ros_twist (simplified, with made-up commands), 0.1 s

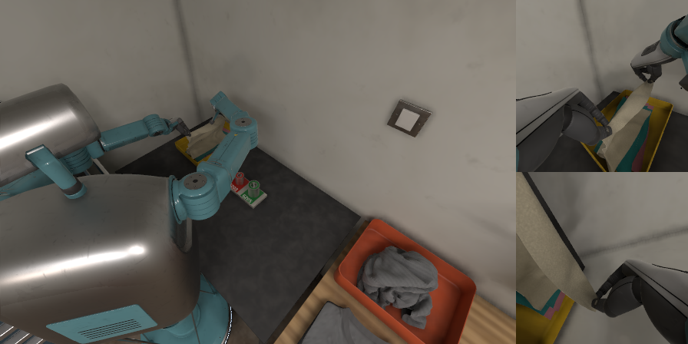R 732 -364 153, 28 -39 -88, 89 45 9, 0, tips 15 39 124, 17 53 125, 6 44 67. L 612 -184 162, 8 -51 -86, -99 -10 -3, 0, tips 15 -39 123, 16 -54 124, 7 -45 63. Base. Camera -302 -305 903, 63 -15 -76, -22 -98 1

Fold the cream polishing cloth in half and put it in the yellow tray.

right_twist: {linear: {x: -0.001, y: -0.007, z: 0.082}, angular: {x: 0.08, y: 0.08, z: 0.07}}
right_gripper: {position: 0.000}
right_thumb: {thumb_x: 0.000, thumb_y: 0.000, thumb_z: 0.000}
right_index: {index_x: 0.000, index_y: 0.000, index_z: 0.000}
right_middle: {middle_x: 0.000, middle_y: 0.000, middle_z: 0.000}
left_twist: {linear: {x: -0.003, y: -0.012, z: 0.078}, angular: {x: 0.00, y: 0.00, z: 0.00}}
left_gripper: {position: 0.000}
left_thumb: {thumb_x: 0.000, thumb_y: 0.000, thumb_z: 0.000}
left_index: {index_x: 0.000, index_y: 0.000, index_z: 0.000}
left_middle: {middle_x: 0.000, middle_y: 0.000, middle_z: 0.000}
cmd_vel: {linear: {x: 0.000, y: 0.000}, angular: {z: 0.00}}
